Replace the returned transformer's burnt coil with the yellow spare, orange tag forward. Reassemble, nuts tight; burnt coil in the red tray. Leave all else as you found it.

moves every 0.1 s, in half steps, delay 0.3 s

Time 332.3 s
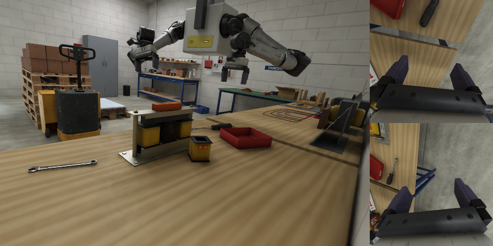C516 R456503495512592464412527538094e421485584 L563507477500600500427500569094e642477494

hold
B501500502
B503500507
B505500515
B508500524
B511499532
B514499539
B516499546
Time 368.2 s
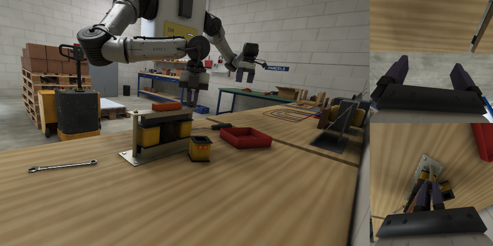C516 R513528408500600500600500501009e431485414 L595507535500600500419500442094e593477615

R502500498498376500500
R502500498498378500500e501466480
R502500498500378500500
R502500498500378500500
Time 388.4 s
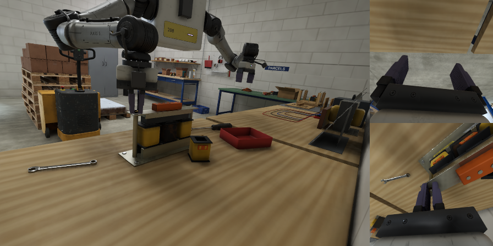C516 R474528370500600500595500533009e407477415 L595507535500600500419500442094e593477615

R502498498500386500500
R502498500500386498500
R502498500500386498500
R502498500500386500500
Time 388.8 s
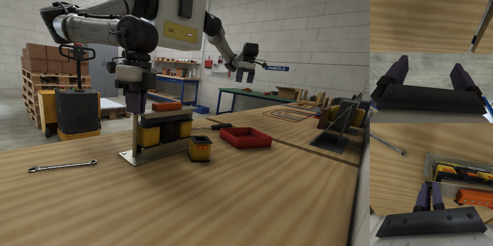C516 R474528370499600500532500595009e406472413 L594507535500600500419500442094e593477615

R502498500500386500500
R502498500500386500500
R502498500500386500500
R502498500500386500500
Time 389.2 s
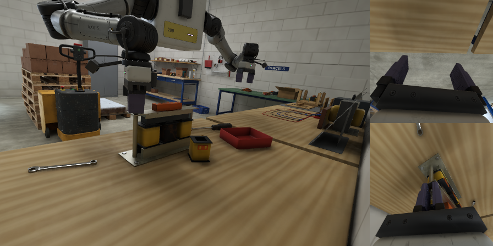C516 R474528370500600500452500588009e405470411 L594507535500600500419500442094e593477615

R502498500500386498500
R502498500500386500500
R502498500500394500500
R502498500500432500500
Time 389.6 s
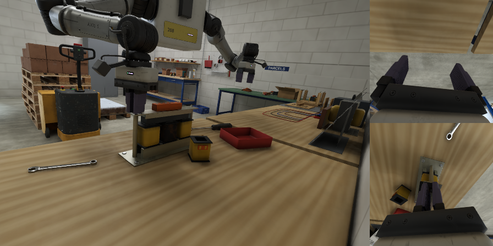C516 R474528370500600500403500525009e405467410 L594507535500600500419500442094e593477615

hold
hold
hold
R500498500500500500510
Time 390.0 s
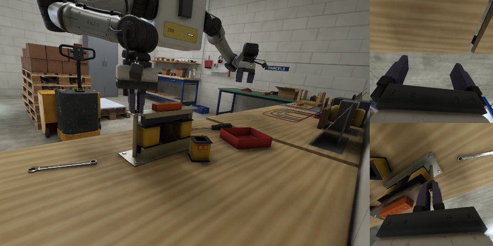C516 R474528370500600500410500457009e405465410 L594507535500600500419500442094e593477615

R500498500500500500508
hold
hold
hold
hold
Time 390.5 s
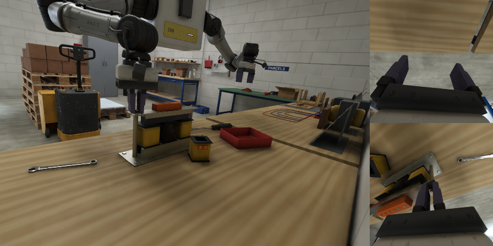C516 R475528370500600500411500455015e405465410 L595507535500600500419500442094e593477615

R500500500500526500500e500496498
R500500500500572500500
R500500500500606500500
R500502502500620500500
R500502500500622500500
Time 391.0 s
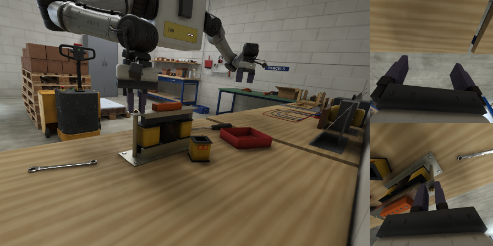C516 R475527370500600500405500468017e405465409 L595507535500600500419500442094e593477615

R500500500500622500500
R500500500500622500500
R500500500500620500500
R500500500500622500500
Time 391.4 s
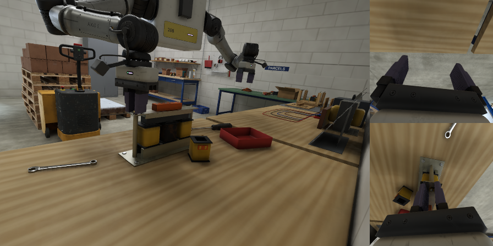C516 R475528370500600500414500550017e405467410 L595507535500600500419500442094e593477615

R500500500500622500500
R500500500500620500500e502510506
R500502500500620500500
R500500500500620500500
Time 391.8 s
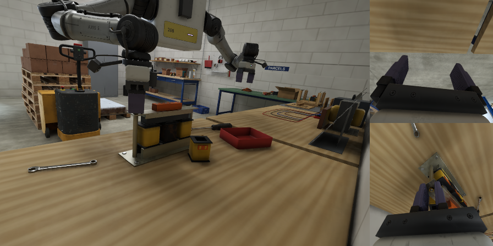C516 R475528370500600500483500599017e405471412 L595507535500600500419500442094e593477615

R500502502500622500500
R502500500500622500500
R500500500500622500500
R500500500500622500500
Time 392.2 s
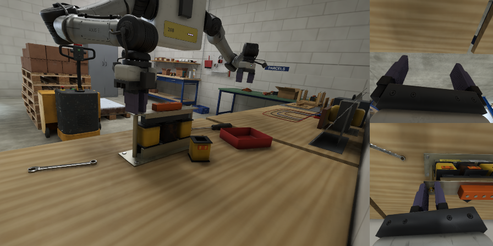C516 R474528370500600500564500577017e406473413 L595507535500600500419500442094e593477615

R500500500500622500500
R500502500500620500500e505518508
R500500500500620500500
R500500500500622500500
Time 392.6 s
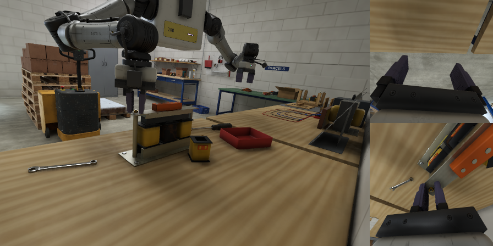C516 R475528370500600500600500500017e407478416 L595507535500600500419500442094e593477615

R500500500500622500500
R500502500500620500500
R500500500500622500500
R500500500500596500483
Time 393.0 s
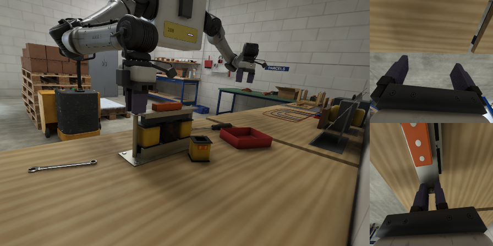C516 R475528370500600500564500423017e409483418 L595507535500600500419500442094e593477615

R500500500500548500500
hold
hold
hold
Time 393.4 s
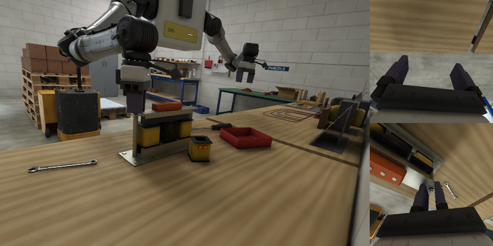C516 R475528370501600500495500400017e412489422 L595507535500600500419500442094e593477615

hold
R502500500500476500500
R502500500500432500500
R502500500500398500500e483468481
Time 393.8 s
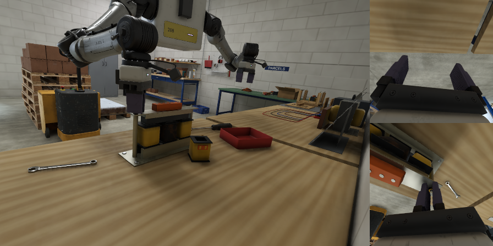C516 R474528370500600500494500400009e412489422 L595507535500600500419500442094e593477615

R502500500500386500500
R500500500500386500500
R502500500500386500500
R502500500500384500500
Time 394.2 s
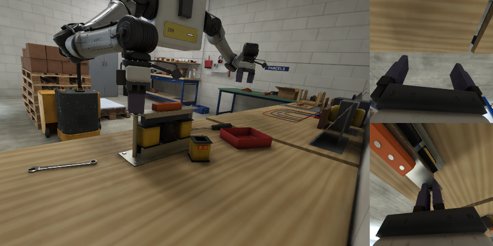C516 R474528370500600500545500410009e410486420 L594507535500600500419500442094e593477615

R502500500500384500500
R502500500500384500500
R502500500500386500500
R502500500500386500500
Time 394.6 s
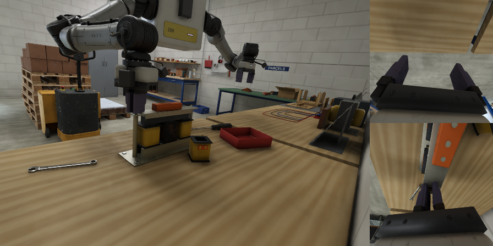C516 R474528370500600500596500472009e408480417 L594507535500600500419500442094e593477615

R502500500500386500500
R502500500500384500500
R502498500500384500500
R500498500500384500500
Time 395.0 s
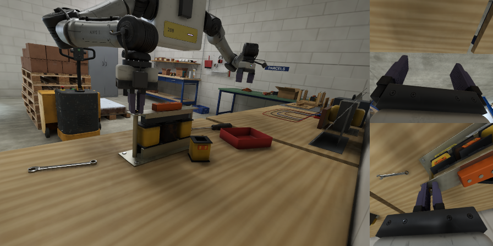C516 R474528370500600500586500552009e407476415 L594507535500600500419500442094e593477615

R502498500500386500500
R502498500500386500500
R502498500500384500500
R502498500500384500500e497478490
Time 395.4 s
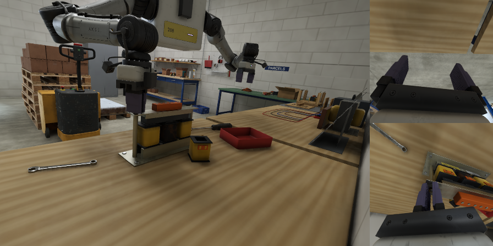C516 R474528370500600500519500598009e406473413 L595507535500600500419500442094e593477615

R500498500500384500500
R500498500500386500500
R502498500500386500500
R502498500500386500500
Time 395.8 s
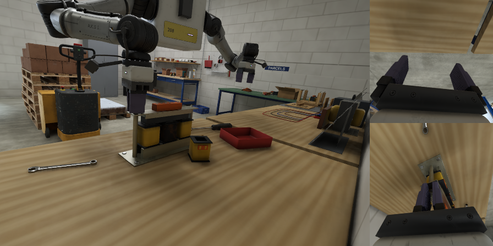C516 R474528370500600500440500580009e405469411 L594507535500600500419500442094e593477615

R502498500500384500500
R502498500500384500500
R500498500500384500500
R502498500500410500500
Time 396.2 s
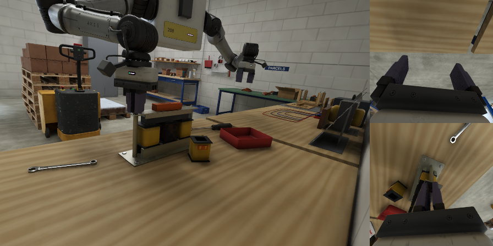C516 R474528370500600500401500511009e405466410 L594507535500600500419500442094e593477615

R502498500500454500500
hold
hold
R502498500500500500510
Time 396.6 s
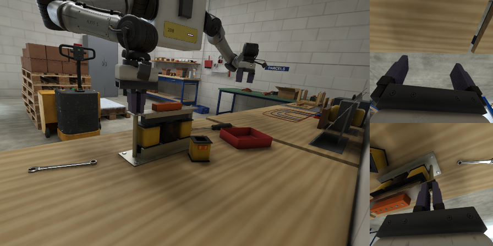C516 R474528370500600500418500443009e405464409 L594507535500600500419500442094e593477615

R502498500500500500508
hold
R500500500
R498502500500510500500
R498502500500550500500
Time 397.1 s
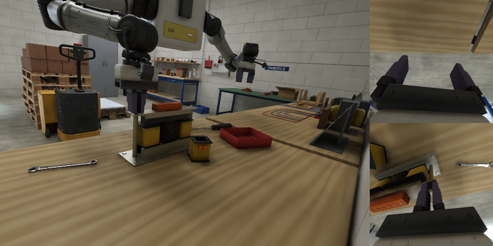C516 R475528370500600500419500441012e405464409 L594507535500600500419500442094e593477615

R500500500500592500500
R500500500500616500500
R500500500500622500500e502506502
R500500500500622500500
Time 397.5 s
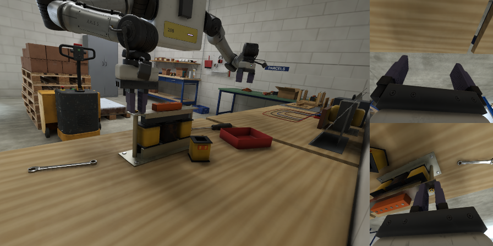C516 R475528370500600500412500453017e405464409 L595507535500600500419500442094e593477615

R500500500500620500500
R500502500500620500500
R500500500500622500500
R500500500500622500500
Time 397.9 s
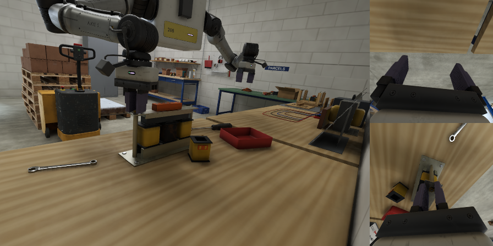C516 R475527370500600500407500536017e405466410 L595507535500600500419500442094e593477615

R500500500500622500500
R500502500500620500500
R500500500500622500500
R500500500500622500500
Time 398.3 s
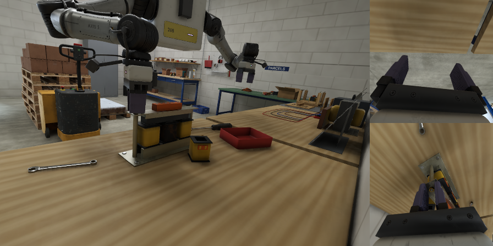C516 R475528370500600500467500595017e405470412 L595507535500600500419500442094e593477615

R500500500500622500500
R500500500500620500500e501514508
R500500500500620500500
R500500500500622500500
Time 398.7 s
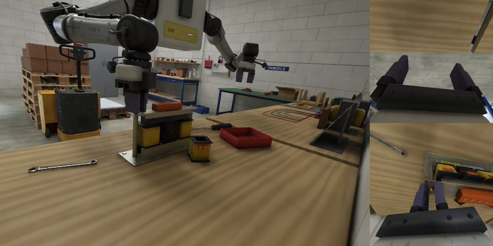C516 R475528370500600500542500591017e406474413 L595507535500600500419500442094e593477615

R500502500500622500500
R500502500500622500500
R500500500500622500500
R500500500500620500500e507522513
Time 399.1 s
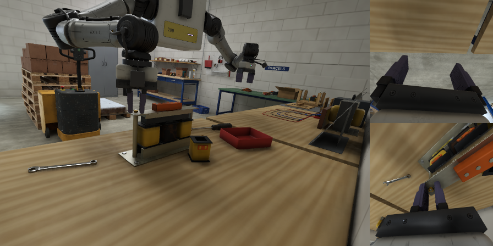C516 R475528370500600500599500516017e407477415 L595507535500600500419500442094e593477615

R500500500500620500500
R500500500500620500500
R500500500500614500483
R500500500500574500500
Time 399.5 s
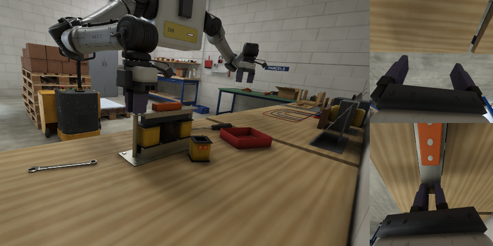C516 R475528370500600500575500434017e409482418 L595507535500600500419500442094e593477615

hold
R500500500
hold
hold
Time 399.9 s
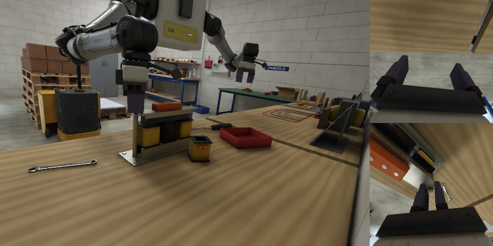C516 R474528370500600500511500401013e411488421 L595507535500600500419500442094e593477615

R500500500500492500500
R500500500500452500500
R500500500500408500500
R500500500500384500500e485466481
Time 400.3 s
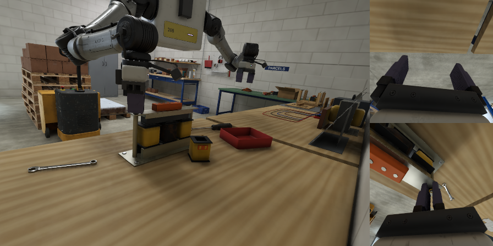C516 R474528370500600500510500401009e411488421 L595507535500600500419500442094e593477615

R500500500500380500500
R500500500500378500500
R500500500498378500500
R500500500498378500500
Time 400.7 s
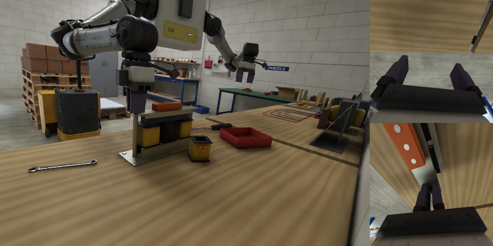C516 R474528370500600500568500427009e409484419 L595507535500600500419500442094e593477615

R502500500500378500500
R502500500500378500500
R502500498500380500500
R502500500500378500500
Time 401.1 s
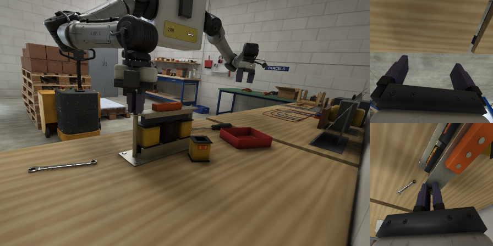C516 R474528370500600500600500495009e407478416 L595507535500600500419500442094e593477615

R502500500500378500500
R502500500500380500500
R502500500500380500500
R502500500500378500500
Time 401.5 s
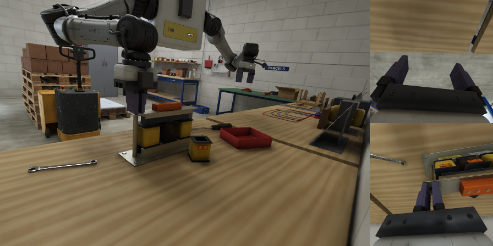C516 R474528370500600500560500580009e406474414 L594507535500600500419500442094e593477615

R502500500500378500500
R502500500500378500500
R502500500500378500500e499480490
R502500500500378500500
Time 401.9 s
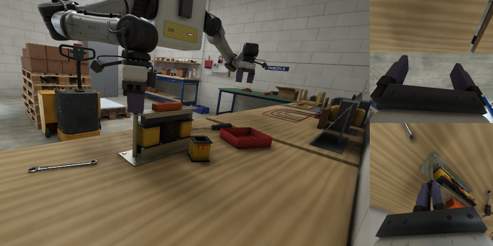C516 R474528370500600500477500597009e405471412 L594507535500600500419500442094e593477615

R502500500500380500500
R502500500500378500500
R502500500500378500500
R502500500500380500500
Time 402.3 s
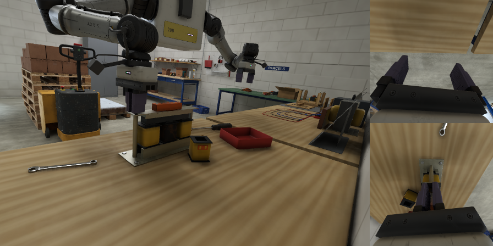C516 R474528370500600500411500545009e405467410 L594507535500600500419500442094e593477615

R502500500500388500500
R500500500500426500500
hold
hold
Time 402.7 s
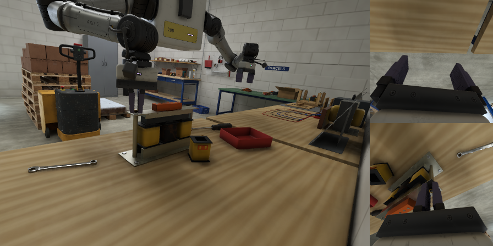C516 R474528370500600500408500461009e405465409 L594507535500600500419500442094e593477615

R500500500500500500500
hold
R500500500500500500510
R500500500500500500508
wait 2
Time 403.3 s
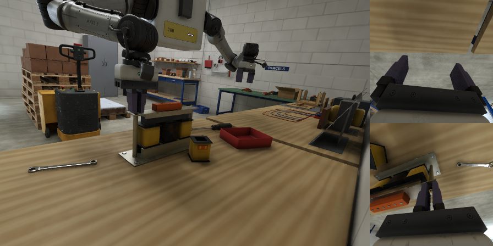C516 R474528370500600500419500442009e405464409 L595507535500600500419500442094e593477615

R500500500500508500500
R500500500500548500500
R500500500500592500500
R500500500500616500500
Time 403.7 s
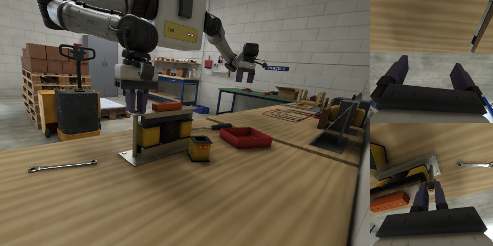C516 R474528370500600500419500442017e405464409 L595507535500600500419500442094e593477615

R500500500500622500500
R500500500500622500500e500508504
R500500500500622500500
R500500500500622500500
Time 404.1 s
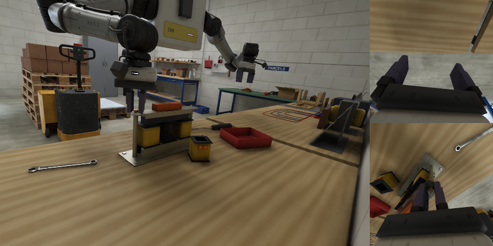C516 R474527370500600500400500503017e405466410 L595507535500600500419500442094e593477615

R500502500500622500500
R500500500500620500500
R500500500500620500500
R500500500500622500500
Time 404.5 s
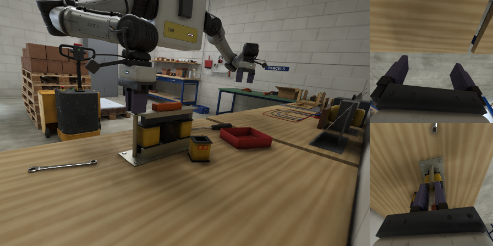C516 R474528370500600500439500579017e405468411 L595507535500600500419500442094e593477615

R502502500500622500500
R500500500500620500500e502512506
R500500500500620500500
R500500500500622500500
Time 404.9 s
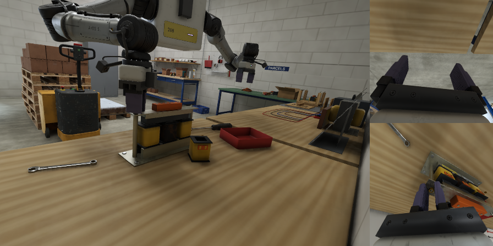C516 R474528370500600500521500598017e406472412 L595507535500600500419500442094e593477615

R502502500500622500500
R500500502500620500500
R500500500500620500500
R500500500500620500500
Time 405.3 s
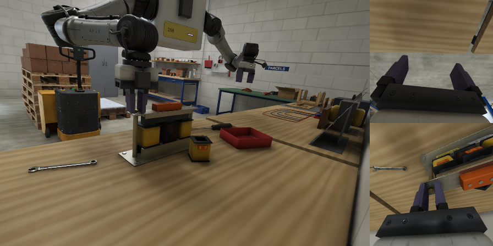C516 R475528370500600500588500547017e406475414 L595507535500600500419500442094e593477615

R500502500500622500500e507520511
R500500500500622500500
R500500500500622500500
R500500500500622500500
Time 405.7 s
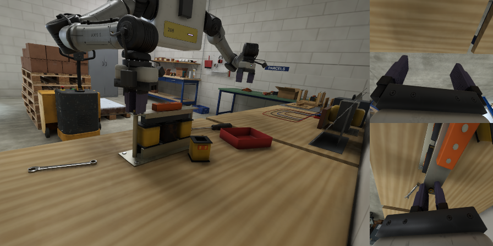C516 R475528370500600500593500463017e408480417 L595507535500600500419500442094e593477615

R500502500500612500483
R500500500500572500500
R500500500500528502500
hold
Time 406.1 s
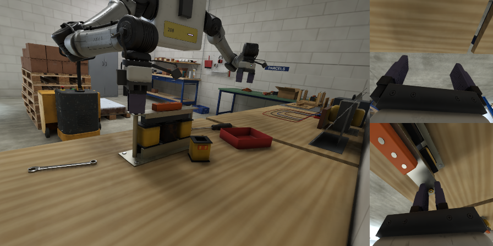C516 R475528370500600500531500405017e410485419 L595507535500600500419500442094e593477615

R500500500500500500500
hold
R500500500500492500500
R500500500500450500500
R500500500500406500500e485472483
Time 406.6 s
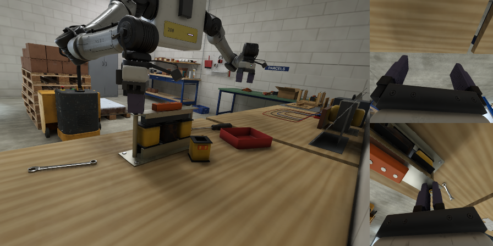C516 R475528370500600500510500400009e411487421 L595507535500600500419500442094e593477615

R500498500500384500500
R500498500500380500500
R500498498500378500500
R500498498500378500500
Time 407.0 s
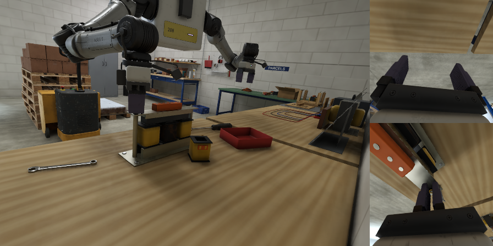C516 R475528370500600500542500409009e410485419 L595507535500600500419500442094e593477615

R500498498500380500500
R500498498500378500500
R502498498500378500500
R502498498500378500500
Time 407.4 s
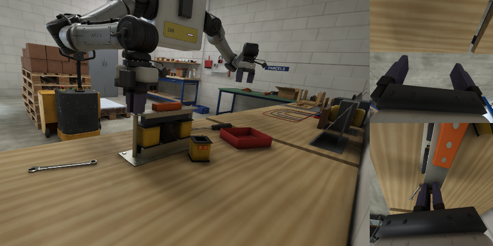C516 R474528370500600500596500474009e407479416 L595507535500600500419500442094e593477615

R502498498500380500500
R502498498500380500500
R502498498500378500500
R502498500500378500500
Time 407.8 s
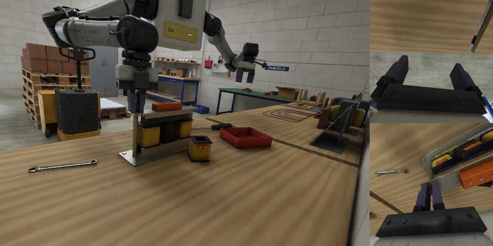C516 R474528370500600500582500557009e406475414 L594507535500600500419500442094e593477615

R502498500500378500500e497478490
R502498500500378500500
R502498500500378500500
R502498500500380500500
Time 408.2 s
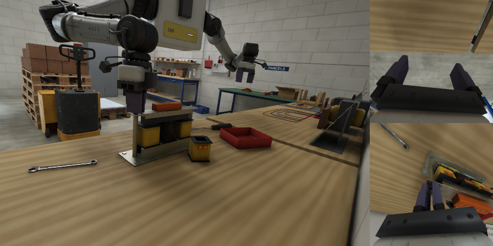C516 R474528370500600500520500598009e406471412 L594507535500600500419500442094e593477615

R502498500500380500500
R502498500500378500500
R502498500502378500500
R502498500502378500500
